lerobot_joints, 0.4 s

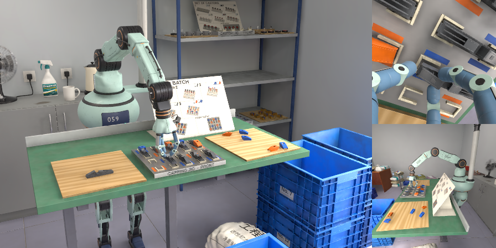R joints -5 59 65 3 49 4, 642 69 54, 4 5 -100, 100 -1 4, 27, tips 0 -34 147, 13 7 146, -14 7 146. Torso joints 311. Base. Camera 1967 -436 603, -87 39 -29, 41 91 -1
{"j1.pos": -5.0, "j2.pos": 58.6, "j3.pos": 65.2, "j4.pos": 3.0, "j5.pos": 48.6, "j6.pos": 3.6, "grip.pos": 19, "thumb_x.pos": 0.0, "thumb_y.pos": -33.9, "thumb_z.pos": 146.7, "index_x.pos": 13.5, "index_y.pos": 7.0, "index_z.pos": 146.3, "middle_x.pos": -14.2, "middle_y.pos": 7.3, "middle_z.pos": 146.1, "t1.pos": 311.0, "forward.pos": 0.0, "left.pos": 0.0, "turn_left.pos": 0.0}

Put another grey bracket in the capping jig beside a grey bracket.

{"j1.pos": -5.0, "j2.pos": 59.8, "j3.pos": 65.0, "j4.pos": 3.1, "j5.pos": 47.5, "j6.pos": 3.5, "grip.pos": 9, "thumb_x.pos": 0.0, "thumb_y.pos": -33.5, "thumb_z.pos": 146.7, "index_x.pos": 8.1, "index_y.pos": 6.1, "index_z.pos": 144.6, "middle_x.pos": -8.8, "middle_y.pos": 6.1, "middle_z.pos": 143.9, "t1.pos": 311.0, "forward.pos": -0.1, "left.pos": 0.1, "turn_left.pos": 0.0}
